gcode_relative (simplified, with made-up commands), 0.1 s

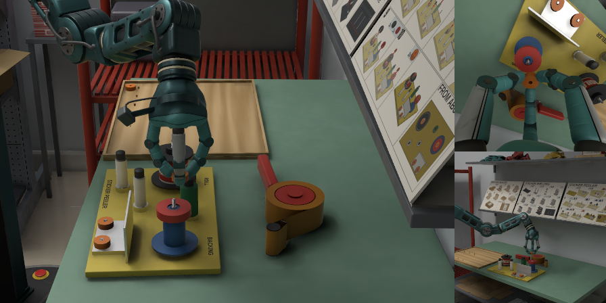R 594 -281 155, 0 0 -100, -41 91 0, 23, tips 0 -19 152, 17 10 152, -18 10 152. Base. Camera 1012 -1202 688, -31 84 -44, 94 35 1

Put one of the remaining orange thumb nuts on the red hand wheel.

G91 G1 X-1.8 Y-3.2 Z-6.2 A0.1 B0.0 C-0.3 S7.7
